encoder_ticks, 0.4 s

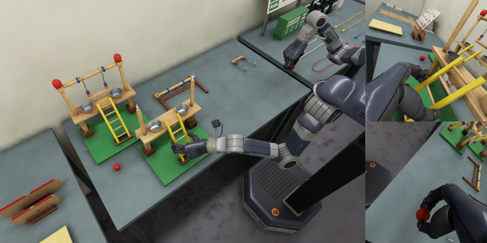R joints 36 59 -53 108 79 -111 -30, 384 -122 159, 0 -24 -97, 0 97 -24, 23, tips 14 26 124, 23 64 125, 6 64 125, -10 43 56, -22 42 51. L joints 89 14 -26 105 28 -55 50, 385 607 122, 86 1 -51, 2 -100 0, 65, tips 16 -4 125, 24 -85 126, 6 -84 125, -10 -43 56, -22 -42 51. Torso joints 593. Base. Camera -29 901 951, 48 -35 -81, -60 -80 -1
2454,2715,1445,3276,2945,782,1703,23,14,26,124,23,64,125,6,64,125,-10,43,56,-22,42,51,3064,2212,1753,3241,2370,1427,2617,65,16,-4,125,24,-85,126,6,-84,125,-10,-43,56,-22,-42,51,593,0,0,2048

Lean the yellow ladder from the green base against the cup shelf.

2454,2715,1445,3276,2945,782,1703,8,16,38,121,23,59,124,6,57,122,-10,42,56,-21,42,51,3064,2203,1754,3234,2371,1439,2608,51,16,-18,125,23,-78,125,6,-77,124,-11,-43,56,-21,-41,52,593,0,0,2048
